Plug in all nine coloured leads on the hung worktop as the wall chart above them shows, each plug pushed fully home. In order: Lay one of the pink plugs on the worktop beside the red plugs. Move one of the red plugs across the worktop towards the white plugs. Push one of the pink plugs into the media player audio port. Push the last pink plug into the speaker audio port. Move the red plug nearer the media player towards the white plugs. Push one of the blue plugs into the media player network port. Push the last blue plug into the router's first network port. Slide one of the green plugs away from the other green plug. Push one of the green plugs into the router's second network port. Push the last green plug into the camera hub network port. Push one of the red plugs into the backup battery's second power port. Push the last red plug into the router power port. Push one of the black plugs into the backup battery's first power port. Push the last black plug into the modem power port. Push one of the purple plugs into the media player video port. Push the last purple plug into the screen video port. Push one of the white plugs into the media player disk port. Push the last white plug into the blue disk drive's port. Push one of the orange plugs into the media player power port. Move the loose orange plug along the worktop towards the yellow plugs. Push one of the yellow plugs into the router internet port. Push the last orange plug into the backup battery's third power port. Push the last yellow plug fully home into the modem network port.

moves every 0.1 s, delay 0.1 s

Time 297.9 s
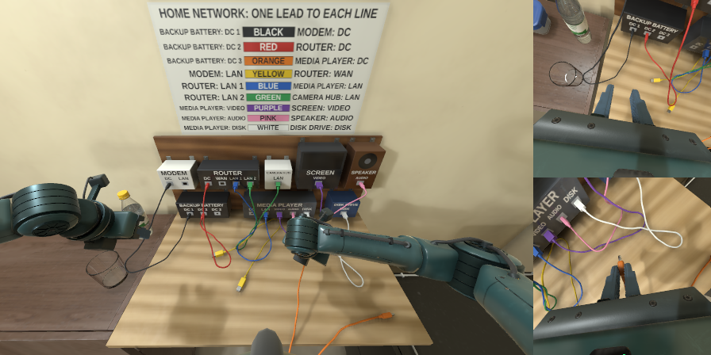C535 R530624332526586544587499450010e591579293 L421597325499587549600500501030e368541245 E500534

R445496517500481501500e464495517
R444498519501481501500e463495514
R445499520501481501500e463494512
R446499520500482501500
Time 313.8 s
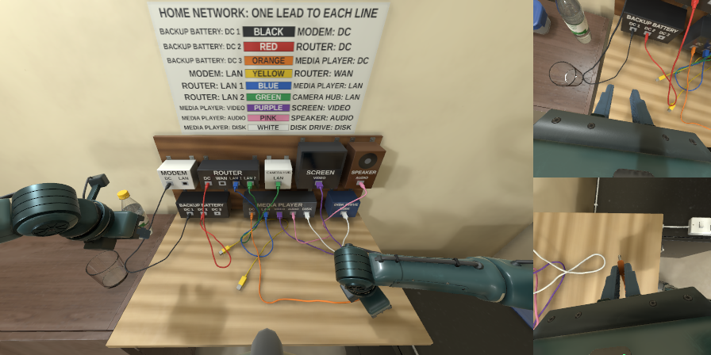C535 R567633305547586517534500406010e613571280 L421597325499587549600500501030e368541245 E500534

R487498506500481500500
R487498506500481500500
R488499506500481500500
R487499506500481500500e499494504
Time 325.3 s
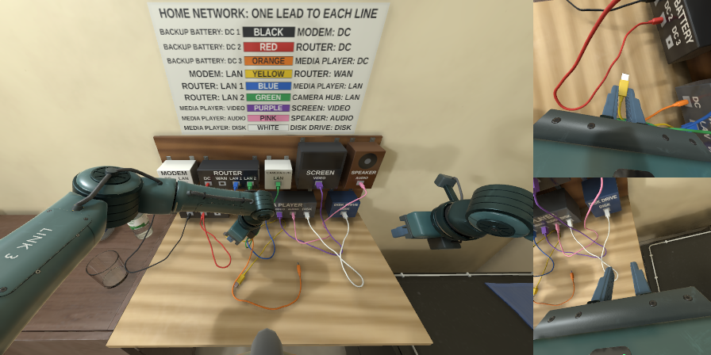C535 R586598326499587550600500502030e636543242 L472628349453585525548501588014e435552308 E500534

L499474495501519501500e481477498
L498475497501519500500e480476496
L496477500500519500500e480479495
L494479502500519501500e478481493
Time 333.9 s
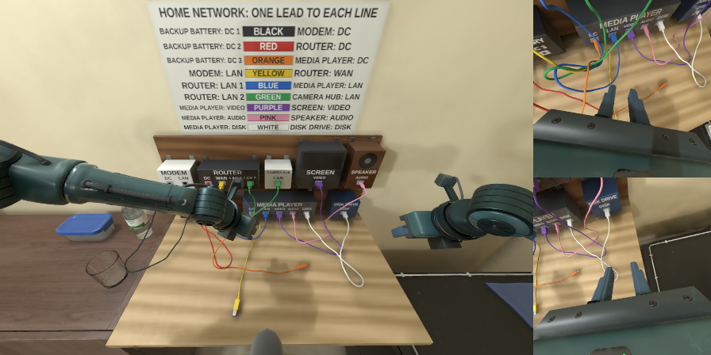C535 R586597326499587550600500502030e636543242 L491611340530584545583500445023e406534298 E500534

L540521493499520501500e530508514
L540521493499519500500e532508513
L540521493499519500500e535510512
L540523493499519501500e535510510
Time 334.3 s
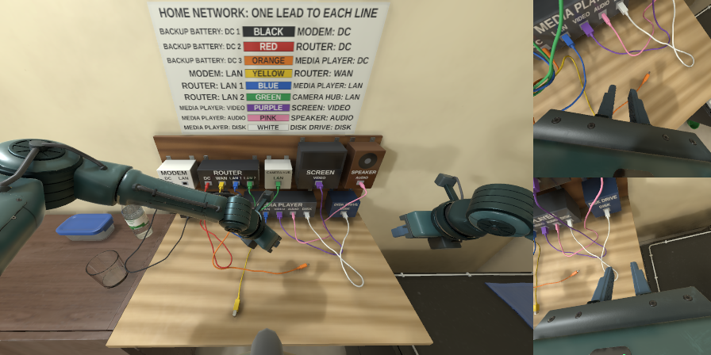C535 R586598326499587550600500502030e635543242 L508621337540585533564500423023e419538304 E500534

L540526494499519501500
L537529495499518501500
L532531496499516500500
L524529497500512500500
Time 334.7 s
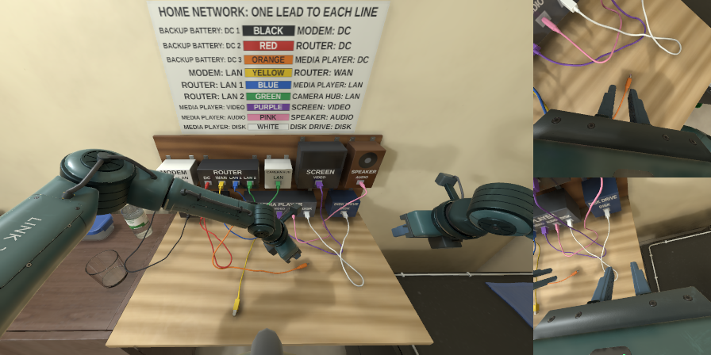C535 R586597326499587550600500502030e635543242 L524632335546587520541499409023e435544308 E500534

L515521498500507500500e516516499
L507512499500503500500e509507499
L502505500
hold
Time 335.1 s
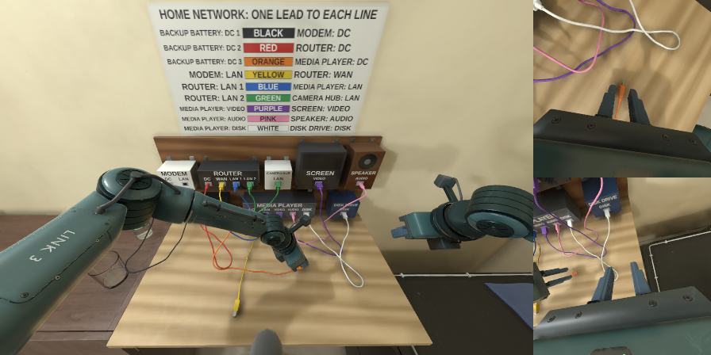C535 R586598326499587550600500501030e635543242 L530641334547587516533499405023e442553308 E500534

hold
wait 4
L501504499500499500500
L503508499500498500500
L503512499
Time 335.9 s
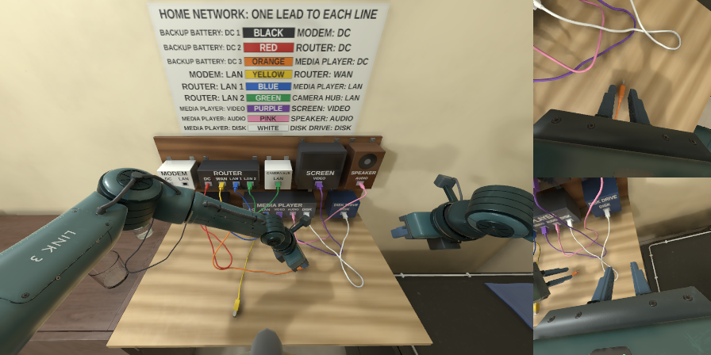C535 R586598326499587550600500502030e636543242 L530641334547587516533499406023e443553308 E500534

L501513500
L499513500
L499511500
L500508501
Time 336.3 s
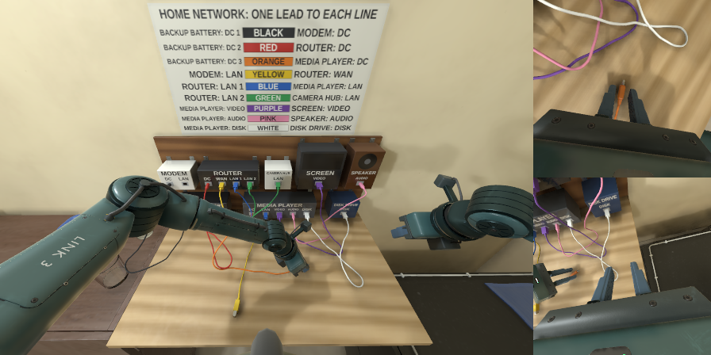C535 R586598326499587550600500502030e635543242 L531646334547587516534499406023e445557308 E500534

L500505500
L500503499
hold
L500503499500500501500
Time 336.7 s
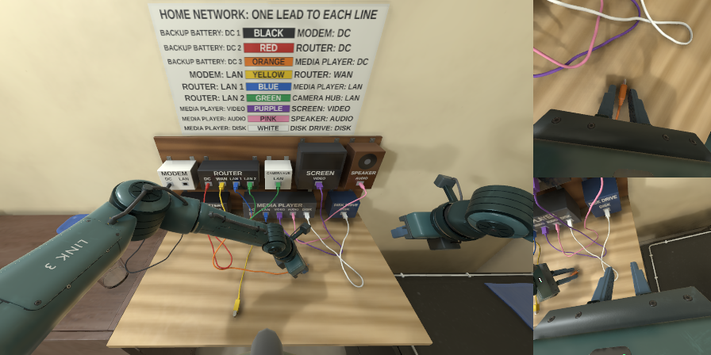C535 R586598326499586550600500502030e636543242 L531648334547586517534500406023e445558308 E500534

L500503499500500501477
hold
hold
hold
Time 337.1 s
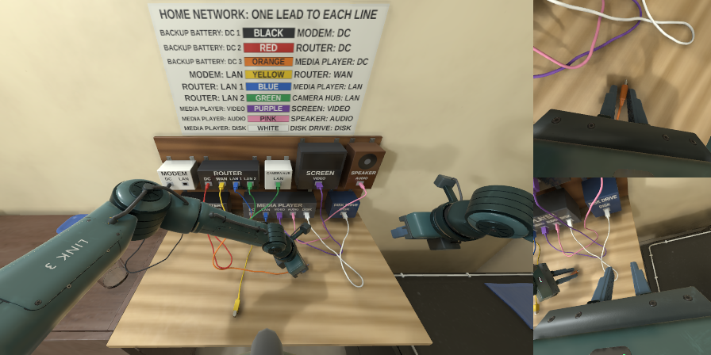C535 R586598326499587550600500502030e636543242 L531648335547587518535501406014e445558308 E500534

L501503497
hold
hold
hold
L501497497
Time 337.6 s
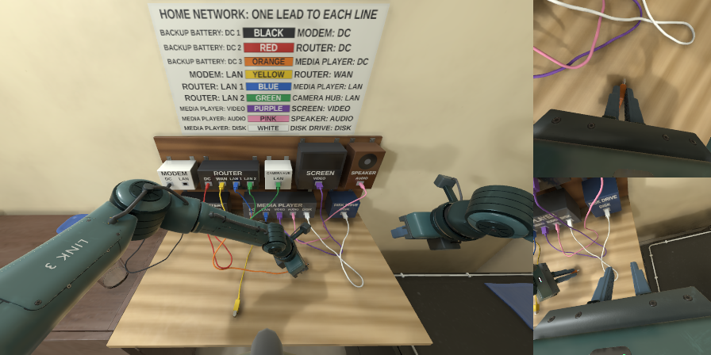C535 R586598326499587550600500502030e636543242 L531648335547587518535501406010e445558308 E500534

L500490496499499500500
L495478495500494500500
L488470492500489500500
L482466488500485500500
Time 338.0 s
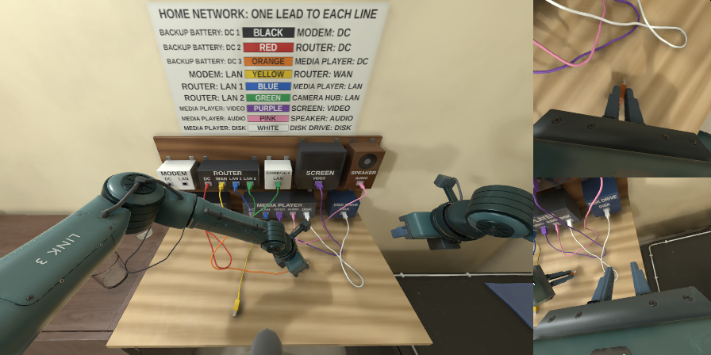C535 R586598326499587550600500502030e635543242 L529642332546587520540500408010e443555308 E500534

L479466486500482500500e476479500
L475467485500480500500
L471469484500481500500
L466472483500481500500
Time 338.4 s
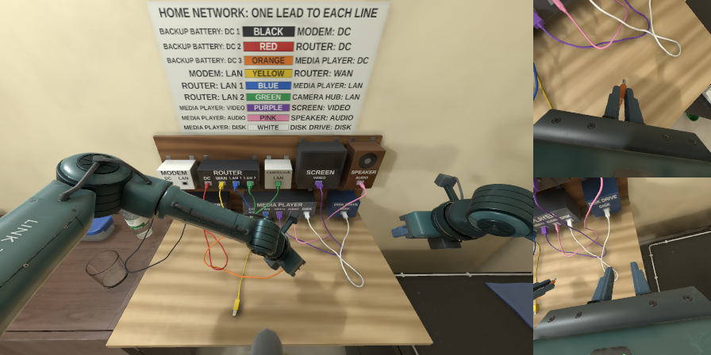C535 R586598326499587550600500502030e635543242 L520627326539587531562500422010e433546308 E500534

L461475483500481500500
L458477482500481501500e470488491
L455478482500480501500e470487489
L455479483500480501500e470488488
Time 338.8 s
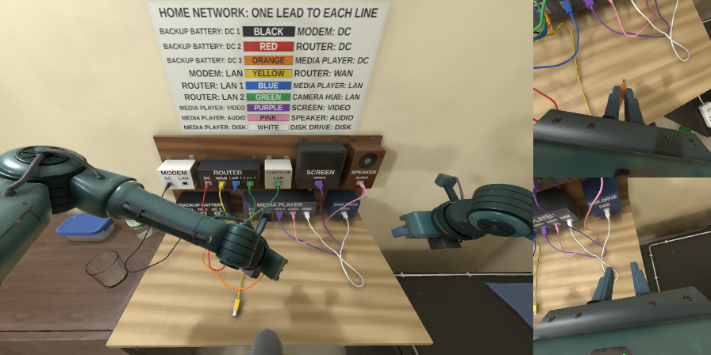C535 R586597326499587550600500502030e636543242 L503616319530586541581500442010e419541305 E500534

L454480484499481501500e469490485
L453482490499481501500e468490483
L452486497500480501500e467491481
L451489506500480501500e467493478
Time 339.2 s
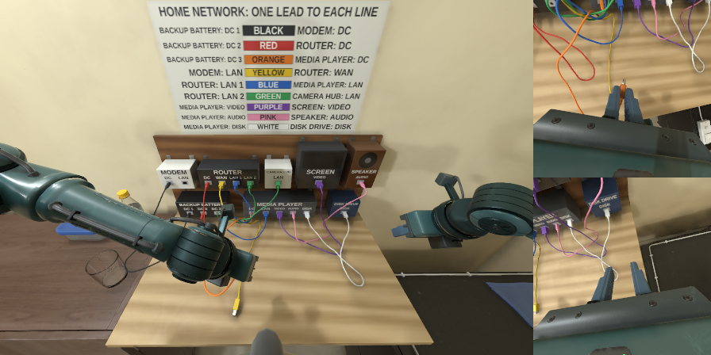C535 R586597326499586550600500502030e636543242 L484608313517586547594500466010e406536298 E500534

L451494512499481501500e466496475
L455496515499483500500e471497475
L460497514500485500500
L472497510500489501500
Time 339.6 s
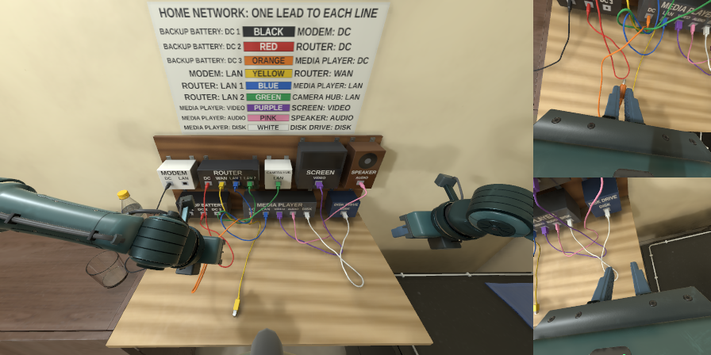C535 R586598326499587550600500502030e636543242 L464605318504587550600499492010e392534288 E500534

L483498506500493501500
L493499503
L497500501
hold
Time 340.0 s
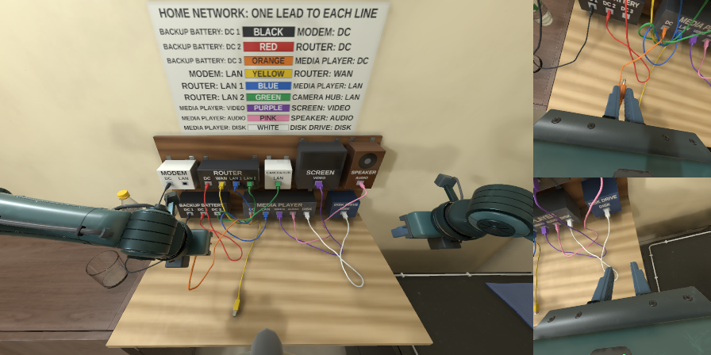C535 R586598326499587550600500502030e635543242 L458604321499587550600500501010e387534283 E500534

hold
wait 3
L498502505
L494505510
L488509518
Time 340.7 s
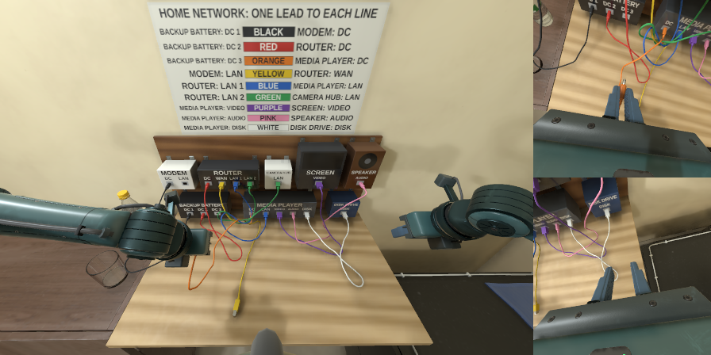C535 R586598326499587550600500502030e635543242 L457605321499587550600500501010e387535283 E500534

L484511524
L482512527
L482512528e495503495
L482513528e497503497
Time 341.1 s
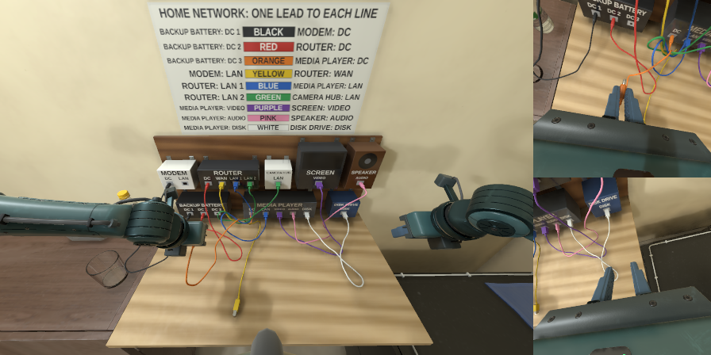C535 R586598326499587550600500502030e636543242 L451609330499587550600500501010e384537280 E500534

L482513529e500503500
L485515532e504504505
L490516536e510506512
L497520542e515509518
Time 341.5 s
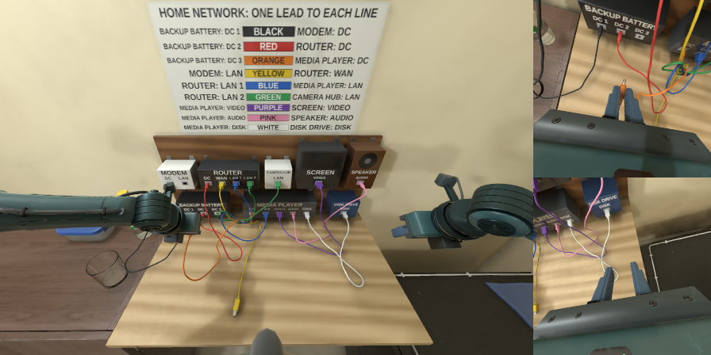C535 R586597326499586550600500502030e636543242 L444615343499587550600501501010e385538281 E500534

L503523546501500499500e524512525
L510528545e529516528
L515530540e533517527
L518529531
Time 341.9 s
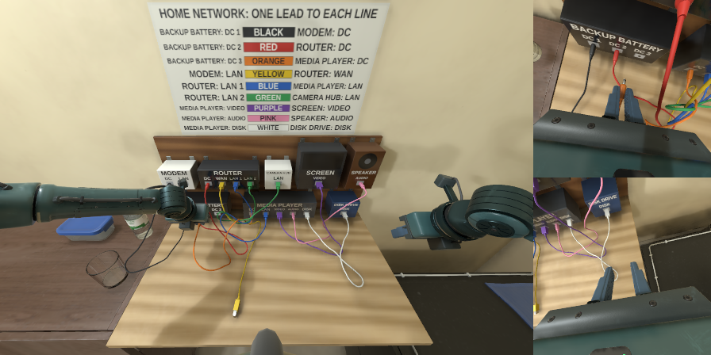C535 R586598326499587550600500502030e636543242 L444625362499587550600500501010e394543290 E500534

L517526523
L514519514
L510513508
L505506503
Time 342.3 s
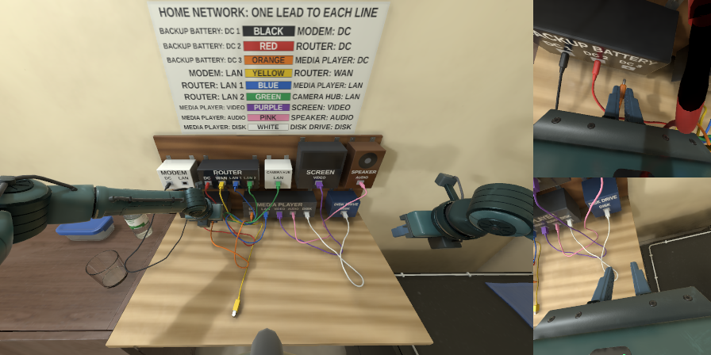C535 R586597326499587550600500502030e636543242 L451635372500586550600500501010e405550298 E500534

hold
L500500500
hold
hold
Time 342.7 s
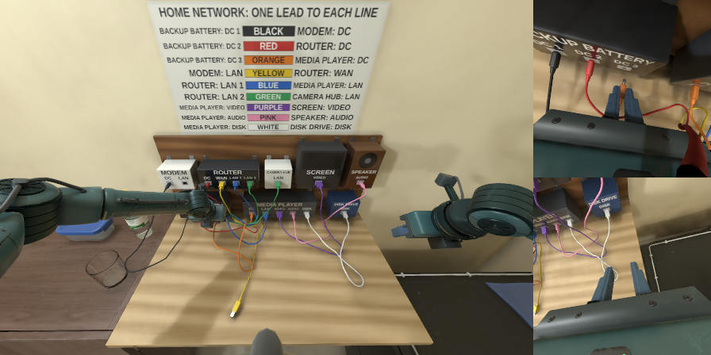C535 R586597326499587550600500502030e636543242 L452637373500586551600500501010e407551299 E500534

hold
hold
hold
hold
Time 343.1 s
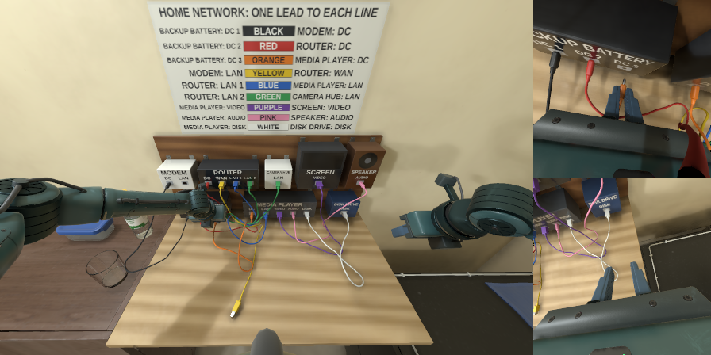C535 R586597326499587550600500502030e636543242 L452637373500586550600500501010e407551299 E500534

hold
hold
hold
hold
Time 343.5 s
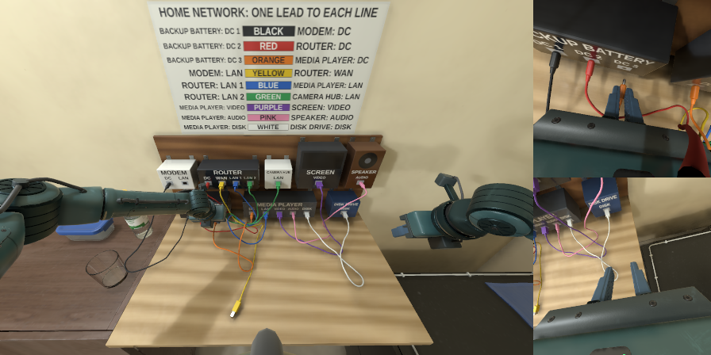C535 R586597326499587550600500502030e636543242 L452637373500586550600500501010e407551299 E500534

hold
L500500501
L499500503
L499500505
L498500505
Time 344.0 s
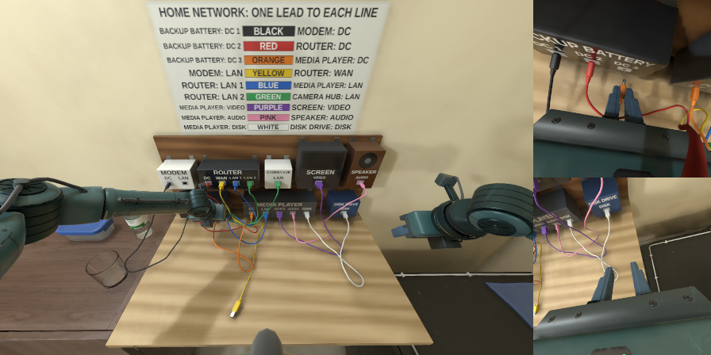C535 R586597326499587550600500502030e636543242 L452637374500586550600500501010e407551299 E500534

L498500505
L498500505
L499500505
L500500505
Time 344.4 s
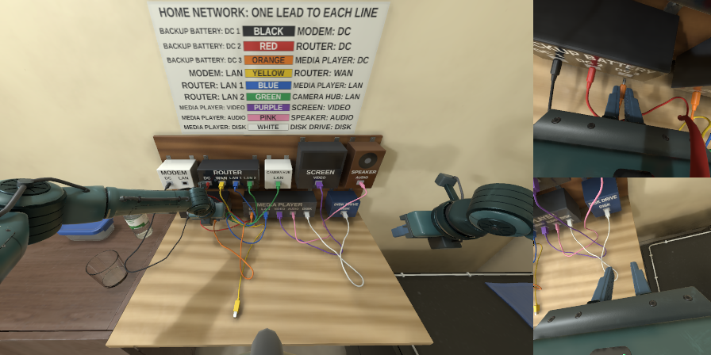C535 R586597326499587550600500502030e636543242 L451637376499586551600500501010e408552299 E500534

L500500506
L500500506
L500500505
L500500507
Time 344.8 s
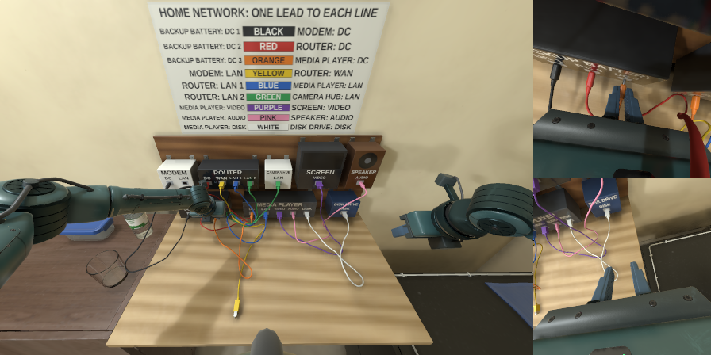C535 R586597326499586550600500502030e636543242 L451637378499586550600500501010e409552300 E500534

L500500507
L500500509
L500500510
L500500511
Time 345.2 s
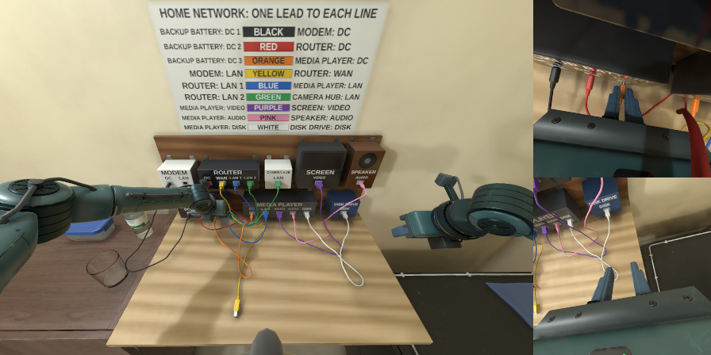C535 R586597326499586550600500502030e635543243 L451637379499587550600500501010e410553301 E500534

L500500512
L500501501500500500500
hold
hold
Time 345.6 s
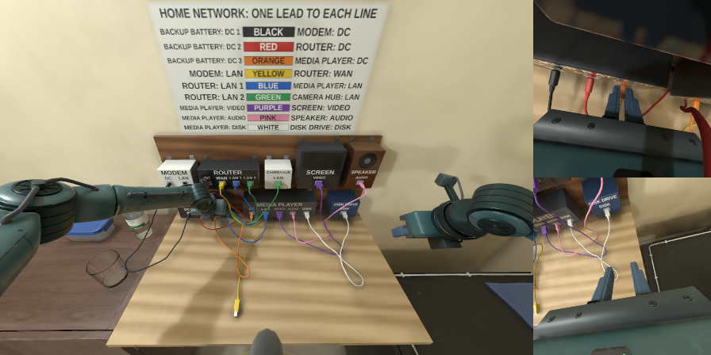C535 R586597326499587550600500502030e636543242 L451637380499587550600500501010e411553301 E500534

hold
hold
hold
L500501500
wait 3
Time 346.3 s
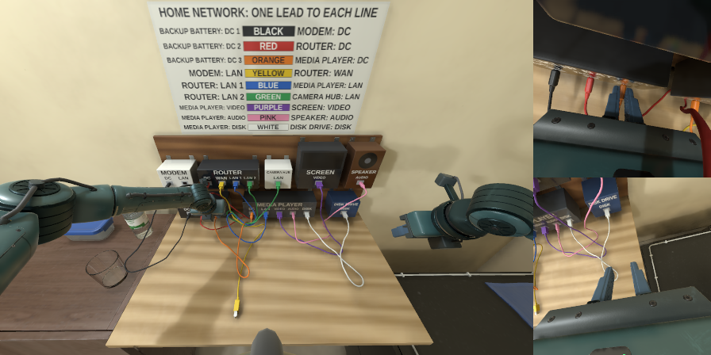C535 R586597326499587550600500502030e636543242 L451637380499586550600500501010e410553300 E500534

L500501500500500500512
hold
L500500501
hold
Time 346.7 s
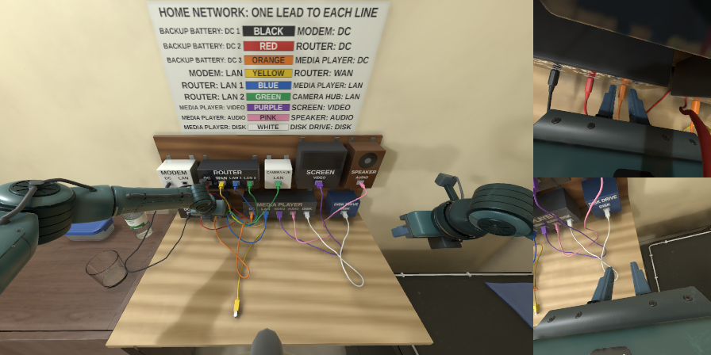C535 R586597326499587550600500502030e636543242 L451637380500586550600500501022e410553300 E500534

hold
L500497498
L500492494
L500483487500499500500
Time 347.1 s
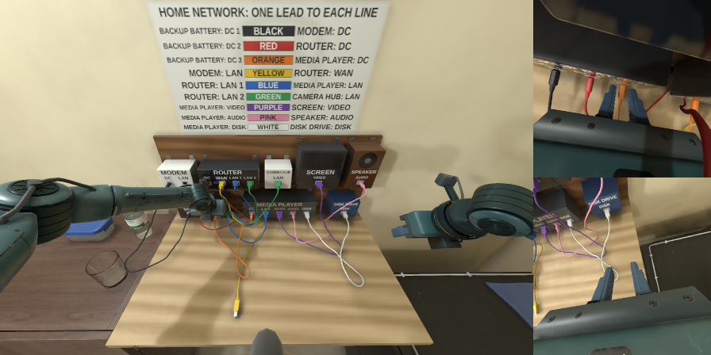C535 R586597326499587550600500502030e636543242 L451636379499586550600500501022e410553300 E500534

L500474480
L500466472
Re500500499 L501461465499500500506e475474485
L501465459499501500500e476476483
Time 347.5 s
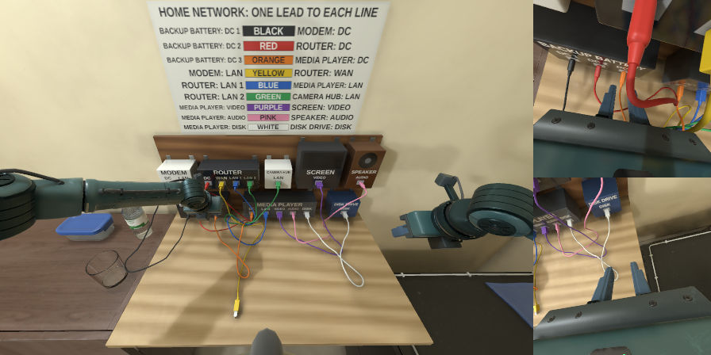C535 R586597326499587550600500502030e636543242 L451624370499586551600500501022e402546297 E500534

L501473453499503500500e475482480
L502483454499508500500e476489479
L504488460499514500500e478492479
L506492468499518500500e483495482
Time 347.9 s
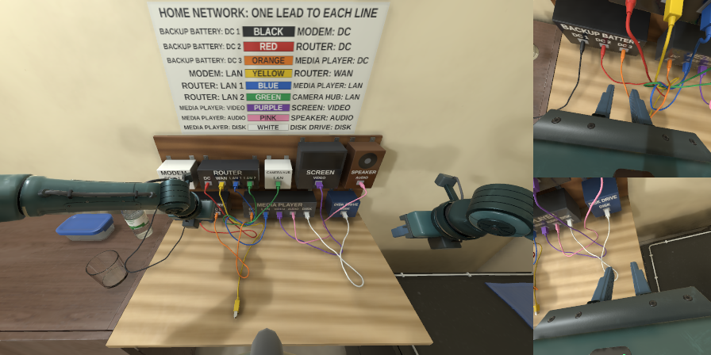C535 R586597326499587550600500502030e636543242 L452614351503586550600500493028e392539288 E500534

L507493473500519500500e485496483
L507494475500519500500
L507494477499519500500
L507494478499519500500
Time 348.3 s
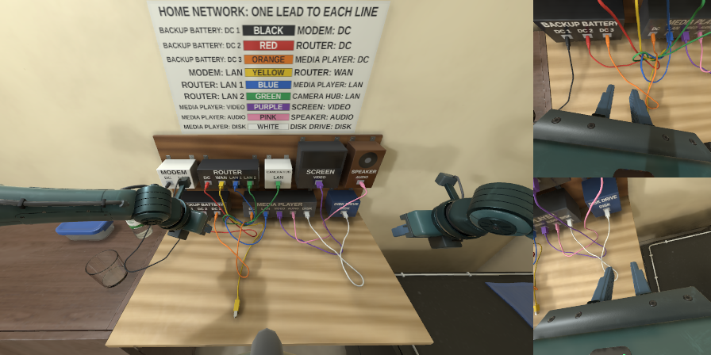C535 R586597326499587550600500502030e636543242 L455610340517586548594500466028e385536281 E500534

L507494478500519500500
L507495478500520500500
L507495480500520500500
L507497482499519500500e494495491
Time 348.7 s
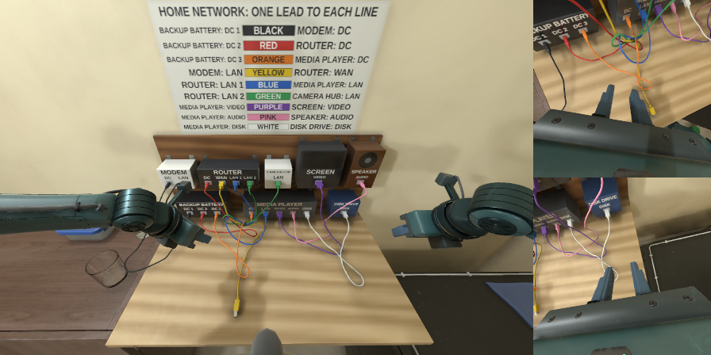C535 R586597326499587550600500502030e636543242 L458607331529586541581500441028e380535274 E500534

L507499484499519500500e495495493
L507499486500519499500e498497495
L507501487500519499500
L507502488500519500500
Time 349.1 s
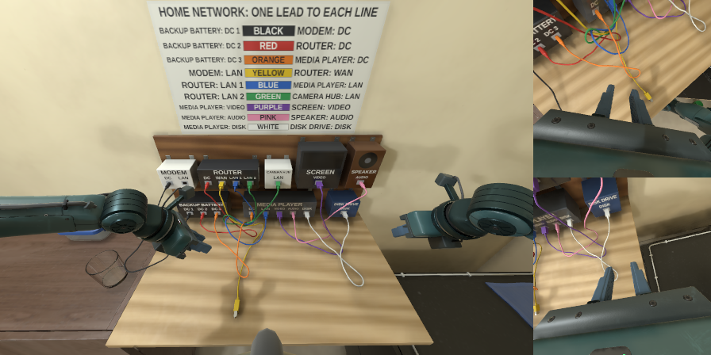C535 R586597326499587550600500502030e635543242 L461607324540586531562500421028e378534271 E500534

L508502489500519500500
L508503490500519500500
L507503491500520500500
L507504492499520500500
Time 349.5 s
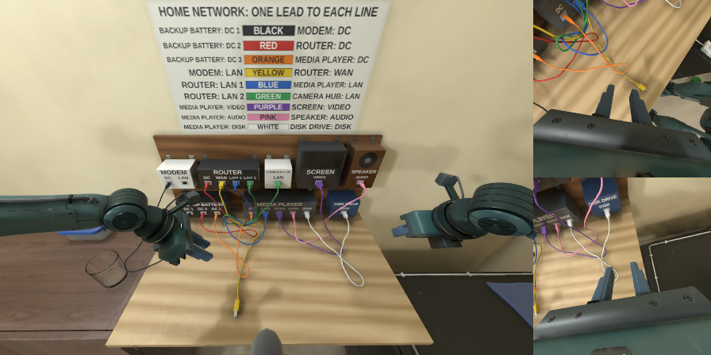C535 R586597326499587550600500502030e636543242 L464608320547586519537500407028e378534271 E500534

L507505492499519500500
L507505493500519500500
L507505493500520500500e506502510
L507505493500520499500e509502512
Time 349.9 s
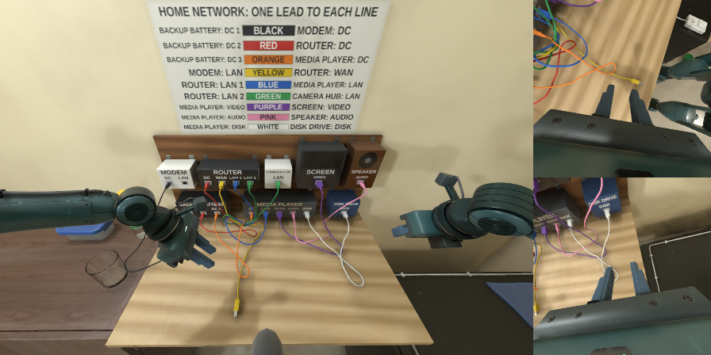C535 R586597326499587550600500502030e636543242 L467610317550587504510500400028e380536275 E500534

L507506494500519500500
L506506494500519500500
L506506494500519500500
L506506495500519499500
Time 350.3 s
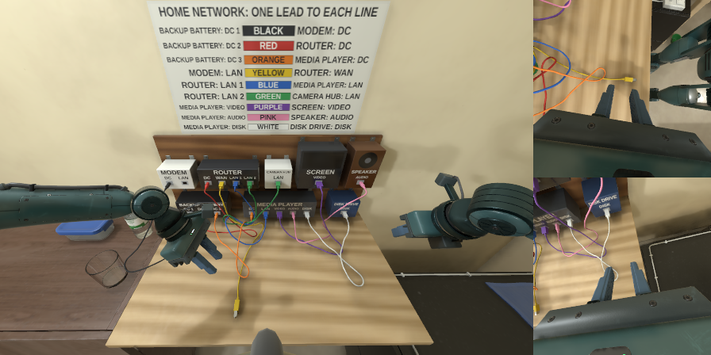C535 R586597326499587550600500502030e635543242 L470612314549587490481499402028e384538280 E500534

L506506495500519500500
L506506495500519500500
L506506495500519500500e512503513
L506507495500519500500e513503513
